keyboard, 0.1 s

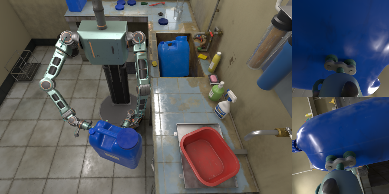R -340 1107 495, 94 1 -34, 0 100 3, 0. L -166 1195 500, -34 -1 -94, 1 -100 0, 0. Camera 2039, 1 81 58, 100 -2 0

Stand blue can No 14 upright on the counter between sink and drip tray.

R> r22 w3 L> r21 w2
